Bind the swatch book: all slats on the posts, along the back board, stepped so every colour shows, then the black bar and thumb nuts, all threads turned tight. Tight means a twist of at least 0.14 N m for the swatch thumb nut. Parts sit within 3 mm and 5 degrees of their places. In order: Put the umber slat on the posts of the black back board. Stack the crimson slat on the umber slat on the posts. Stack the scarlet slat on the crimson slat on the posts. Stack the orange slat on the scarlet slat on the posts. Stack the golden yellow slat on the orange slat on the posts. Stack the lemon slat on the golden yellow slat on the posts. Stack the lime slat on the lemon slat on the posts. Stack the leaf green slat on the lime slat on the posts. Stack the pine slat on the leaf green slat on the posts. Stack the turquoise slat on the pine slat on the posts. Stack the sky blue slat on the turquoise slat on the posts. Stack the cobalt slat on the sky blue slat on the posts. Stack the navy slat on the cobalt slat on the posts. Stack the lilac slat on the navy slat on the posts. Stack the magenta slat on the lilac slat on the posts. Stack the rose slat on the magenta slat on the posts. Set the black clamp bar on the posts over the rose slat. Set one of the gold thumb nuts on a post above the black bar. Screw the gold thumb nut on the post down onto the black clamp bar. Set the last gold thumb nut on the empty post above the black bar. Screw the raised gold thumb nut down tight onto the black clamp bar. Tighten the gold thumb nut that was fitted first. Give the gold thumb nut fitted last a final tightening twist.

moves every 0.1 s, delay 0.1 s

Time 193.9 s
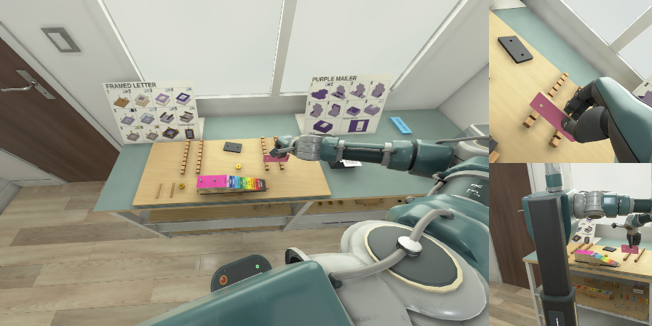C556 R536637357495600506479493598000t516540624i521556625m504553625r488550621l472553609e610561290 E482556

R461488491477499497500
R455498489474500497500e467508542
R455500489474500497500
R456500489474501497500
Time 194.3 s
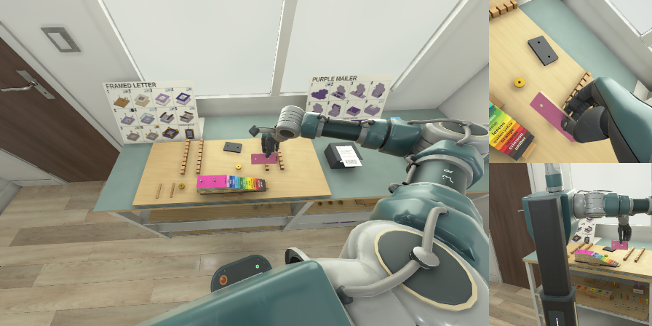C556 R520632352499596472479527594000t516540624i521556625m504553625r488550621l472553609e600563303 E482556

R456502488473501498500
R456502489474501499500
R456503489474501499500
R456503489474501499500
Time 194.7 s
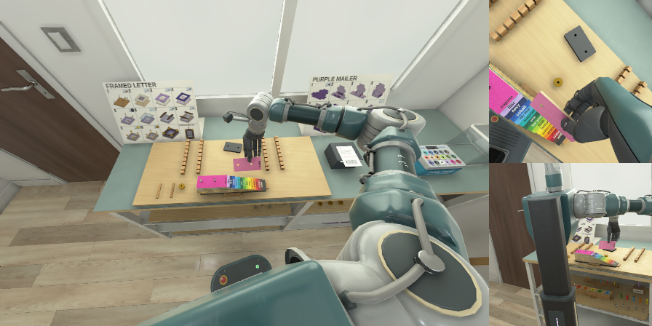C556 R502632347501578438481561577000t516540624i521556625m504553625r488550621l472553609e582567318 E482556

R456504488474501499500e446514520
R456503488474501499500e444513516
R457503488474501500500
R458504488475501500500
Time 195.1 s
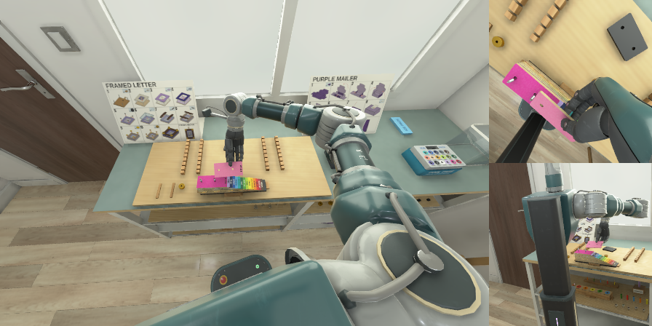C556 R483633341501548412483587547000t516540624i521556625m504553625r488550621l472553609e559573327 E482556

R461506488477501500500
R469507490482500501500
R479508492488500501500
R490505495494501500500
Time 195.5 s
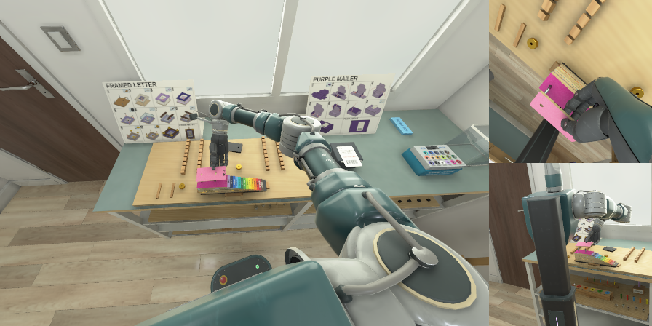C556 R469635336500519402483597518000t516540624i521556625m504553625r488550621l472553609e536581327 E482556

hold
hold
hold
R500502499503500501500t500514495m500498499
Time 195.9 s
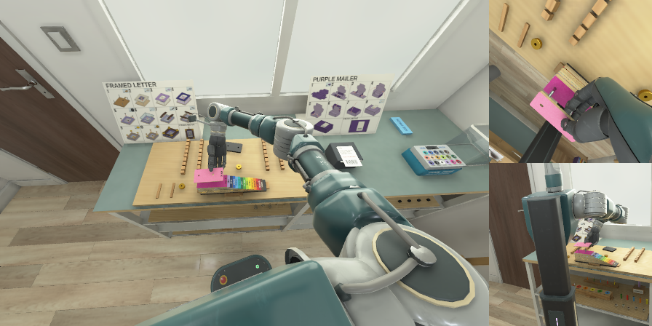C556 R467635336499515401483597515000t516540624i521556625m504553625r488550621l472553609e531582326 E482556

R500505499506500503500
R500507498508500504500
R500508497509500503500
R500509497510500502500
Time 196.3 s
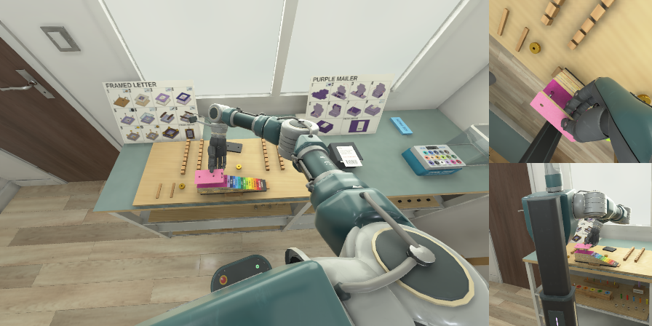C556 R467638336499524403479595524000t516541624i521556625m504553625r488550621l472553609e535583326 E482556

R500509498509500501500
R500508498507500500500
R499506498506500500500e504497501
hold
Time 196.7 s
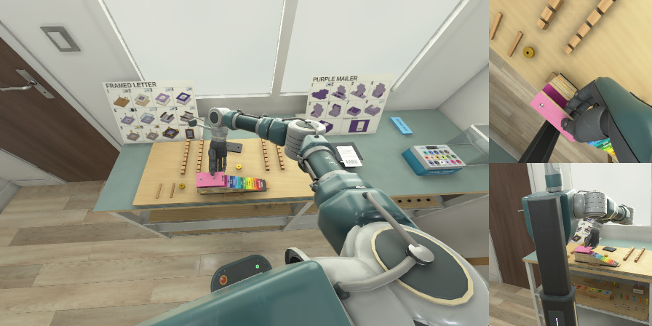C556 R467642335498535406478591535000t516541624i521556625m504553625r488550621l472553609e540583326 E482556

hold
hold
R500500499498500500500
R500501499496500501500
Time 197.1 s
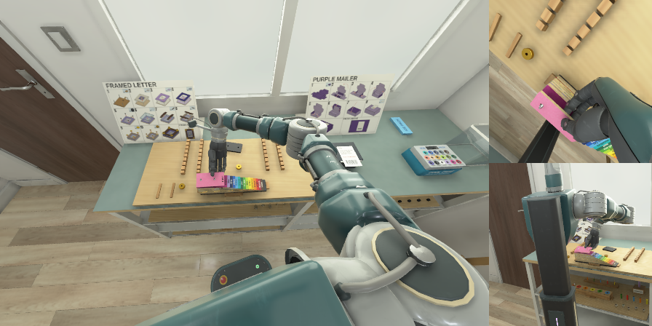C556 R467643335498537407477590536000t516541624i521556625m504553625r488550621l472553609e540582326 E482556

hold
R499501498498500500500
R500500497501500500500
R500499497503500500500t499510496i499494498m500499500r500499499
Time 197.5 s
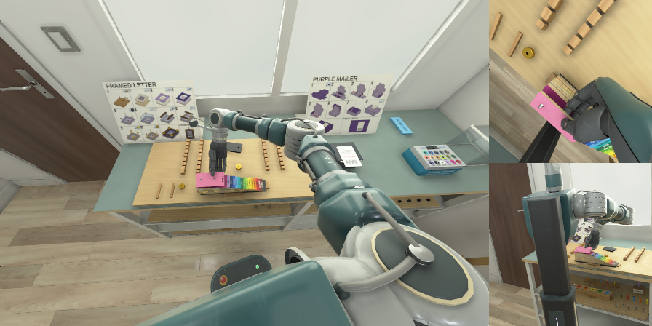C556 R467643336498533406477592533000t516541624i521556625m504553624r488549621l472553609e539583326 E482556

R500498497503500500500t500503499i500498499r500499500
Rt500499500i500501500m500501500r500501500l500501500
Rt500499500i500501500m500501500r500502500l500502500
Rt500499500i500502500m500502500r500503500l500503500
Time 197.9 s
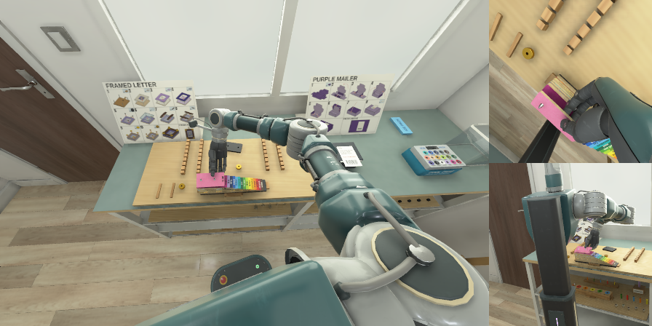C556 R467643335498536407476590536001t516539624i521557625m504553625r488550621l472553609e541583326 E482556

Rt500499500i500502500m500503500
hold
Ri501500500m500503500
Ri500498500
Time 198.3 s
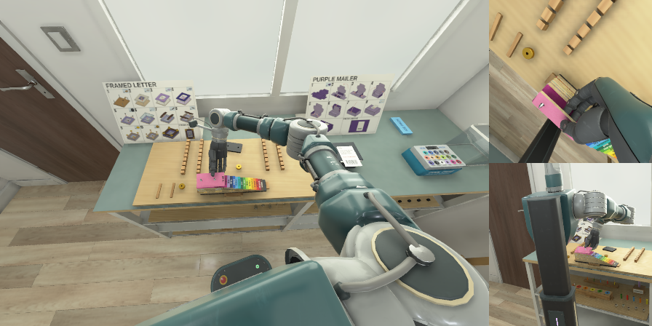C556 R467643335498536407477590536004t516538624i521559625m504555624r488553621l472556609e541583326 E482556

Rm500503501
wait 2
R499500502i500498500
R499498506m499503502
R499493510
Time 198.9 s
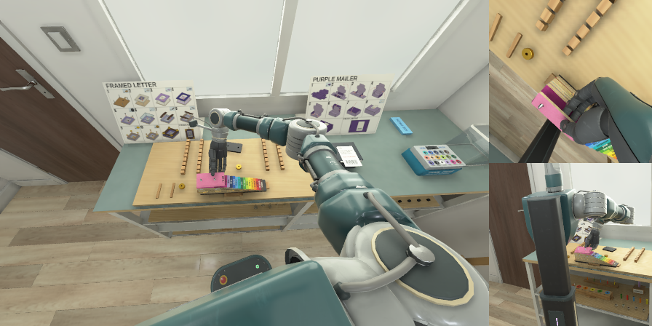C556 R467643336498536407477591536005t516538624i521557625m504557625r488553621l472556609e540583326 E482556

R499486512m500499500
R499472511i500500499
R499461508t500498500i500501500m501500499r500505500l500505500
R500463505t499498500i500502500r500506500l500506500
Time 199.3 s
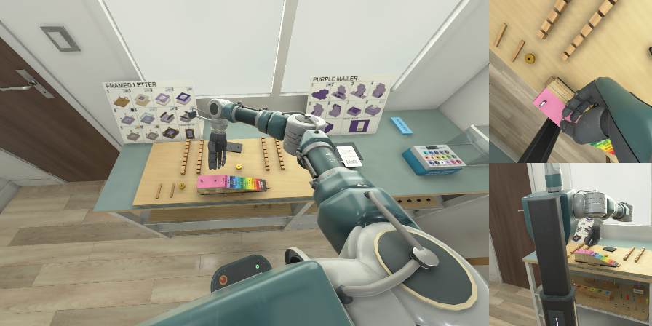C556 R467634341498536407477590536004t516537624i521557625m504557625r488553621l472556609e538580327 E482556

R500474502t499498500r500505500
R499487500
R499495499r500501500
Rm500501500
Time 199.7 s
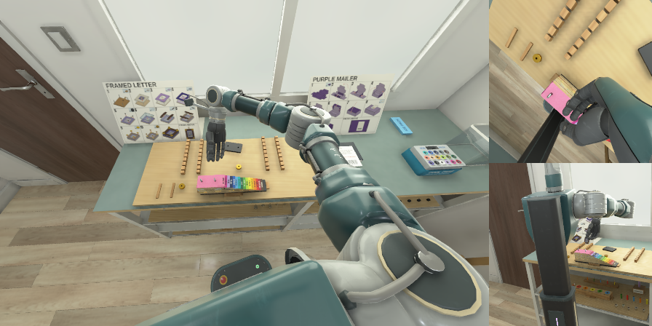C556 R467625343498536407477590536008t515535624i521558625m504558625r487559621l472562609e539575329 E482556

hold
Ri500501500m500501501
Rt500494501i500507502m500497498
Rt499481503i498522504m501487486r501490492l502495498
Rt500465501i497536501m502483467r502479473l507482486
Rt500462498i495536496m501489458r503481455l507478469
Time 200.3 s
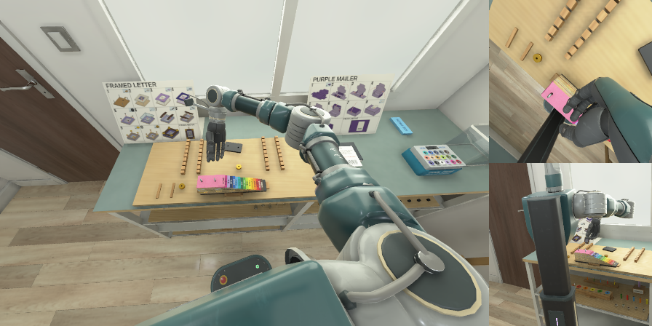C556 R467625343498536407476590535018t515528626i521569628m505553620r488556619l473560609e539575329 E482556

Rt501472496i496524495m501499468r501494458l503485458
Ri497511497l500497468
Rm500501495l500501484
Rr500501497l500501496
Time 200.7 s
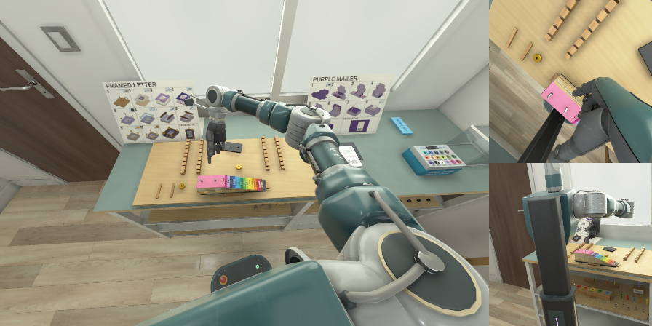C556 R467625343498536407476590535070t515490624i516605624m506543576r490539569l479538565e539575329 E482556

R500499499501500500500t500507501i500498501l500500498e499495502
R502500504505501499500t500513501i500492501e503493502
R505501511510503499500t500515501i500489502
R508501520517506498500t500506500i500489500
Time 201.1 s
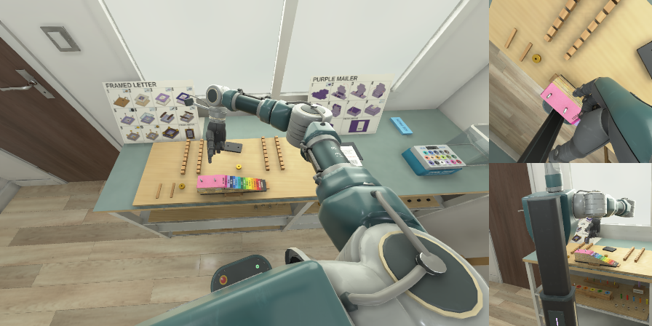C556 R467625343498539408477590538062t516496624i515601625m506543574r490540566l478539560e540573329 E482556

R511502526522507497500t500505500
R512502528524508496500i500497498
R512503527524508495500t500505500i500503500
R512503526524508495500t500509500i500496501m500500498r500500498l501500498
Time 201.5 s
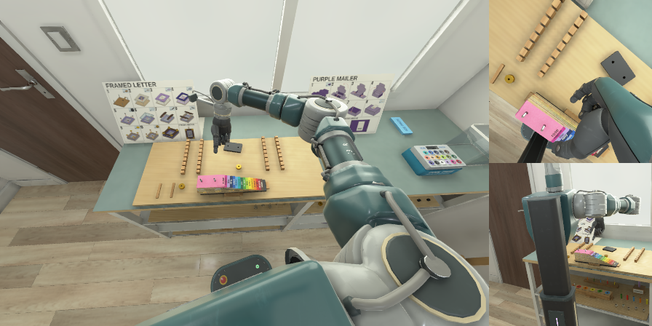C556 R471627355491563423485575564046t516505624i515590625m506543574r490540566l478539560e548569330 E482556

R512503526525507495500t500499500i500498500m500501500r500500501l501500500
R512503527525507494500r500500501
R511503528524508493500t499495500m500500501l500500501e506490500
R511503528524508494500
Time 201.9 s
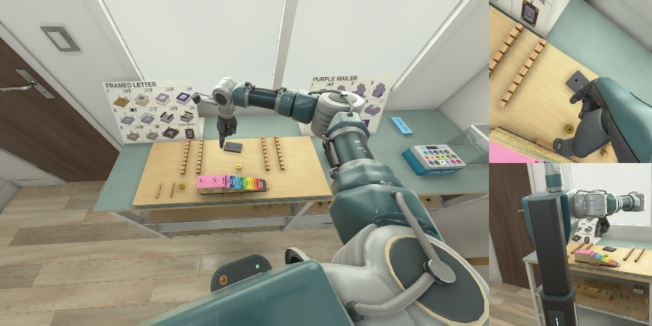C556 R477629368490587452498548587044t515507624i515588626m506544574r490540566l479539559e554565330 E482556

R511505527523508494500
R510511524520507495500
R507518520517505495500
R505527514513504496500
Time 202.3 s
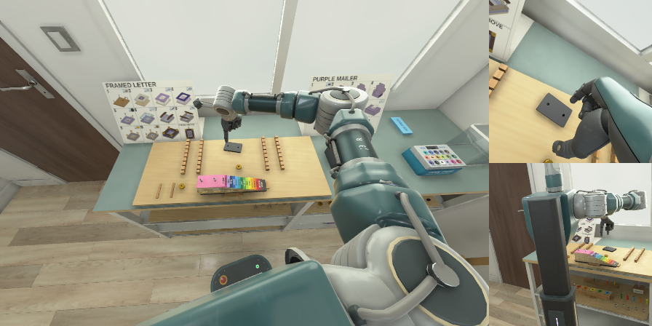C556 R481632381494598483512518598046t515505624i515589626m506544574r490540566l479539560e555563330 E482556

R503534509509503497500
R502537505506502498500e489518498
R501535503504501499500e489516498
R501526502503501499500
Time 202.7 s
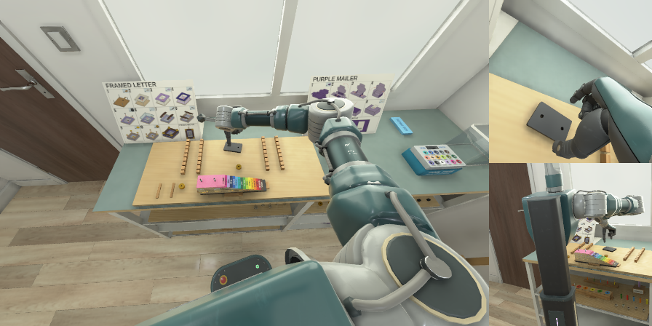C556 R483646387499600497517503598046t515505624i515589626m506544574r490540566l479539560e551570329 E482556

R501516501
R500507499
R499502499501500500500
R499499499
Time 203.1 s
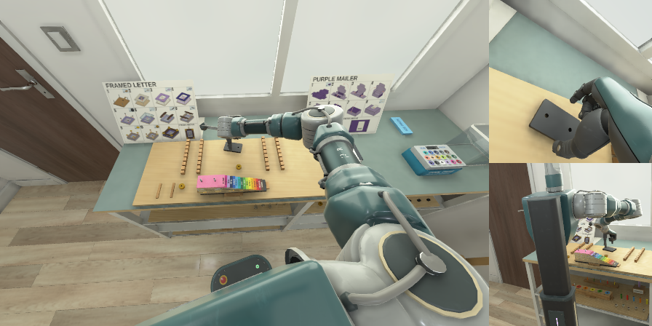C556 R484654388499600500518501598046t515505624i515589626m506544574r490540566l479539560e549574328 E482556

hold
hold
R500503499
R500507498
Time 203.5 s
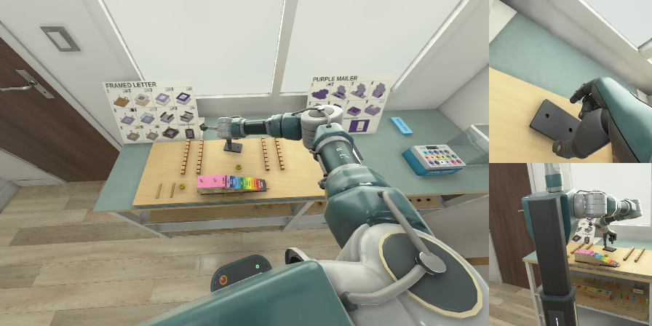C556 R484654388499600500518500598046t515505624i515589626m506544574r490540566l479539560e549574328 E482556

R499510498
R499511498
R500511498
R500509499
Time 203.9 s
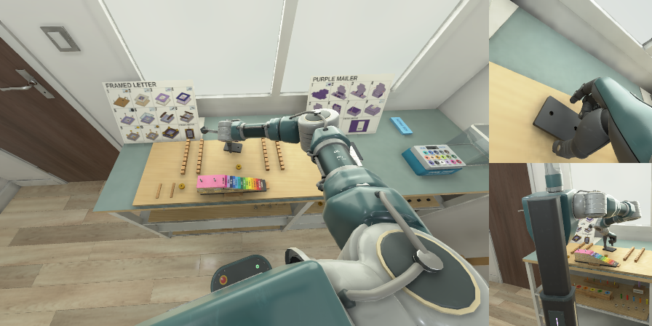C556 R484659388499600500518500598046t515505624i515589626m506544574r490540566l479539560e548577328 E482556

R500507499
R499505499
hold
hold
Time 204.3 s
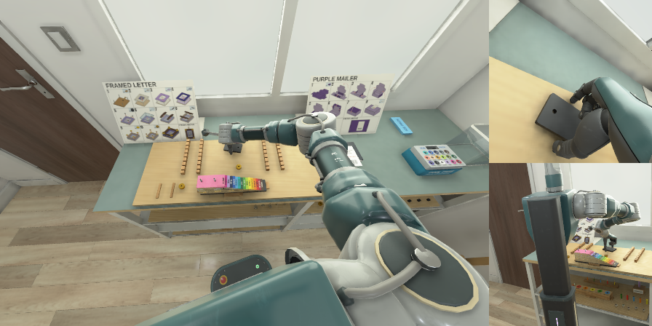C556 R484662388499600500518500598046t515505624i515588626m506544574r490540566l479539560e547579327 E482556

Rt500502500i500498500
Rt500508500i500493500
Rt500511500i500489500
Rt500511500i500489500
R500500498t500501500i500498500
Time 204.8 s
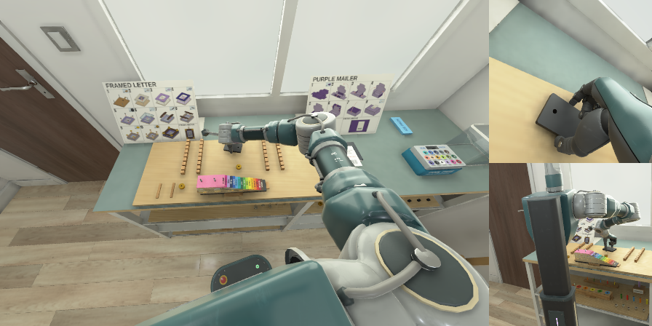C556 R484662388499600500518500598034t515513625i515582626m506544574r490540566l479539560e547579327 E482556

Rt501505499i501494499m500500498r500500498l500501498
Rt501511499i501488499m500500497r500500497l501500497
Rt501513499i501487499m500500497r500500497l501500497
Rt501515498i501484498m500500497r500500497l501500497
Rm500500497r500500497
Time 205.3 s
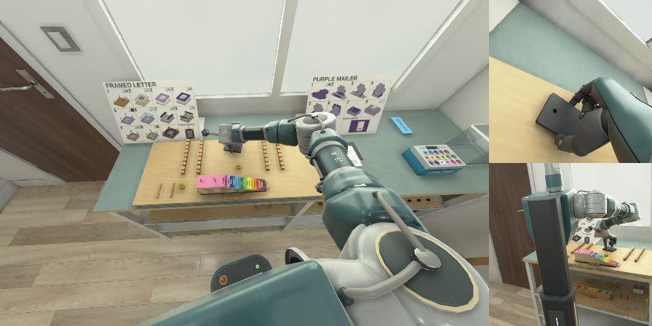C556 R484662388499600500518500598032t515515624i515581626m506544571r490540563l479539557e547579327 E482556

Rm501500497r500500497l500500498
Rm501500497r500500497l500500498
hold
R500499499t500514498m500500497r500501497l500501498
R500494499
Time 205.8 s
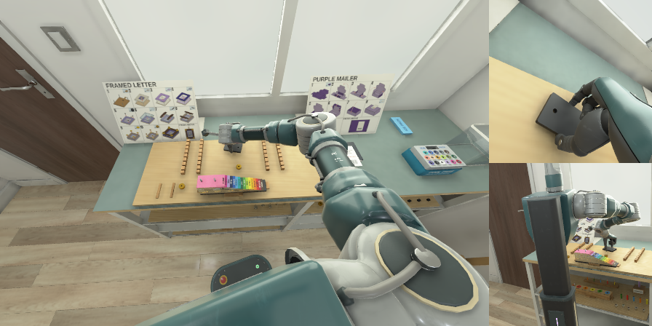C556 R484662388499600500518500598032t515515624i515581625m507544567r490540559l479539554e547579327 E482556

R499486498m500500497
R498472494m500501498r499501499l500501499e507485504
R497461488500499500500e513479504
R495453482500498500500e514476504
